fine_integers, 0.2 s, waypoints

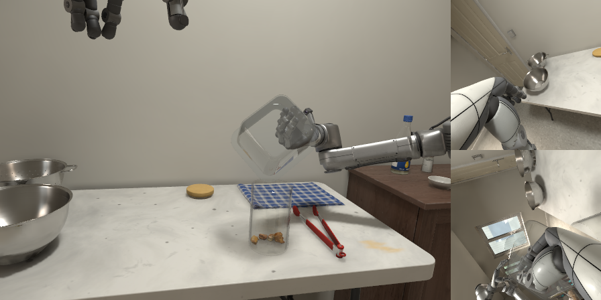R 556 -377 337, -20 74 64, 60 61 -52, 0, tips 16 38 134, 25 54 135, 6 52 135, -11 51 131. L 528 107 469, 0 0 -100, -100 0 0, 104, tips 9 10 133, 25 -112 135, 6 -113 135, -11 -113 131. Camera 265 336 414, 54 -81 -22, -83 -56 3
55616,-37668,33674,-7599,-4572,-5286,0,1643,3762,13402,2465,5370,13547,615,5210,13538,-1132,5095,13083,52829,10686,46908,22217,-22197,-44,10370,876,995,13308,2488,-11246,13485,649,-11256,13531,-1133,-11323,13129

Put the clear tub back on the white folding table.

55984,-36209,34336,-8296,-4911,-5083,0,1353,4603,13165,2252,4427,13160,590,5039,13475,-1193,5135,13013,52806,10676,46919,22217,-22199,-21,10370,876,995,13308,2488,-11246,13485,649,-11256,13531,-1133,-11323,13129
